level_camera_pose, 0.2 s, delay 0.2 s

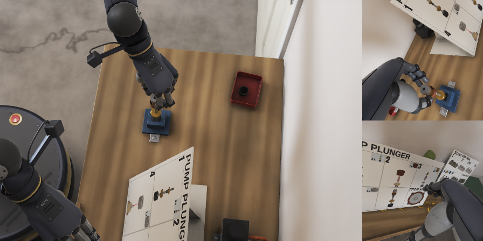R -192 1048 246, 0 100 0, 77 0 -64, 96, tips 15 -12 123, 21 106 124, 4 106 125, -13 107 122, -28 104 102. L -52 1211 586, 0 100 1, -67 -1 74, 26, tips 15 -27 125, 24 -68 126, 6 -67 125, -10 -40 63, -22 -40 58. Base. Camera 1360, 1 92 40, 100 -1 0
R452762312500600500577500436096t500500500i500500500m500500500r500500500l500500500 L487803396500600501433499574026t500500500i500500500m500500500r500500500l500500500 B500500500

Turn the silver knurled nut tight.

R452762311 L487803396500600501400500502014t500494500i500506500m501506500r500500503l501500502
